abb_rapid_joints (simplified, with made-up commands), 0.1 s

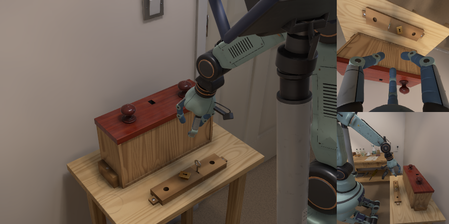R joints -7 -4 127 -4 29 -69, 394 44 957, 31 3 -95, 18 98 9, 43, tips 0 -29 147, 26 14 146, -25 15 147. Torso joints 193. Base. Camera -321 671 1673, 65 -49 -58, -61 -79 -1
MoveAbsJ [-6.7,-4.2,127.0,-3.7,28.7,-69.4], v10, fine, tool0;
g_MoveTo 42.8;
Set_thumb [0.0,-29.5,146.8];
Set_index [25.6,14.3,146.3];
Set_middle [-25.5,14.7,147.1];
Set_torso [192.8];
Set_base [0.0,0.0,0.0];

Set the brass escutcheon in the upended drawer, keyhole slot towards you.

MoveAbsJ [-7.5,1.0,125.7,-3.8,29.1,-90.4], v300, fine, tool0;
g_MoveTo 43.2;
Set_thumb [0.0,-29.7,146.9];
Set_index [25.4,14.5,146.8];
Set_middle [-25.8,14.9,147.1];
